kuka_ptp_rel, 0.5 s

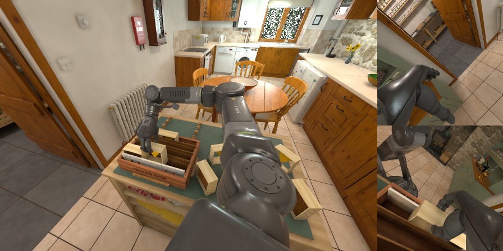R joints 94 68 -100 87 131 -83 -90, 400 -339 181, -2 3 -100, -25 97 3, 41, tips 15 19 124, 24 75 126, 6 75 125, -10 40 59, -20 38 57. L joints -15 128 36 75 118 -76 9, 459 427 531, 0 0 -100, -100 0 0, 96, tips 15 12 123, 21 -106 124, 4 -106 125, -13 -107 122, -28 -104 102. Torso joints 367. Base. Head -57 38. Camera 40 -74 622, 42 -66 -62, -84 -54 0

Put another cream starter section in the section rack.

R: PTP_REL {A1 -3.16, A2 -1.37, A3 -3.48, A4 -1.72, A5 0.48, A6 4.74, A7 -4.36}
R: GRIP(26.4)
L: PTP_REL {A1 0.01, A2 0.04, A3 0.02, A4 -0.05, A5 0.03, A6 -0.04, A7 -0.01}
